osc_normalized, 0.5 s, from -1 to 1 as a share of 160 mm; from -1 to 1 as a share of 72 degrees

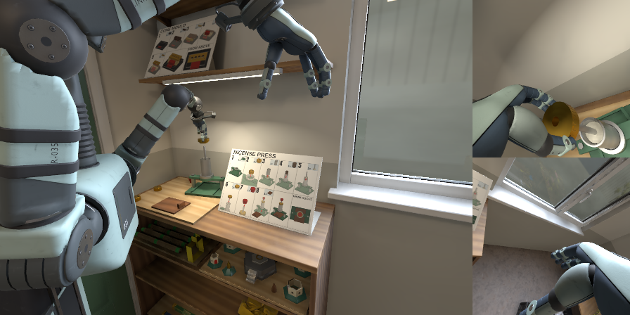R 474 -208 511, 0 0 -100, 100 0 0, 81, tips 13 -10 103, 18 89 104, 3 90 105, -11 90 102. L 382 575 308, 0 0 -100, -22 -97 0, 50, tips 14 -8 105, 20 -70 106, 5 -71 105, -9 -37 46. Base. Camera 297 -560 507, 21 94 -26, 97 -23 -5

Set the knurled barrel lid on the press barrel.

[0.000, 0.000, 0.000, 0.000, 0.000, 0.000, -1.00, 0.000, 0.000, 0.000, 0.000, 0.000, 0.000, 0.000, 0.000, 0.000, 0.000, 0.000, 0.000, 0.010, 0.001, -0.152, -0.001, 0.000, 0.007, 0.13, -0.006, 0.000, -0.006, 0.000, 0.000, 0.000, 0.000, 0.000, 0.000, 0.000, 0.000, 0.000, 0.000, 0.000, 0.000]
